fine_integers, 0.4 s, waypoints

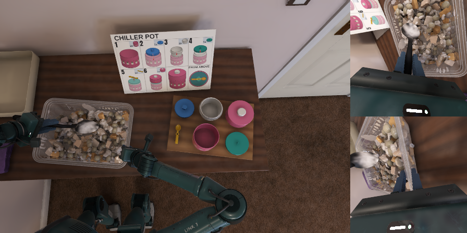R 396 -163 948, 41 49 -77, -11 -81 -58, 16. L 482 81 1086, 34 -38 -86, -65 57 -50, 19. Base. Camera 263 -361 1904, 26 -1 -97, -6 -100 0
39649,-16343,94780,-24917,3067,-4893,1642,48162,8145,108643,-11636,26406,-7447,1861,0,0,0

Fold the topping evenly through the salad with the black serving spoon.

39616,-16297,94845,-24952,2978,-4937,0,47687,8510,108769,-12349,26313,-7125,925,-3,-1,0
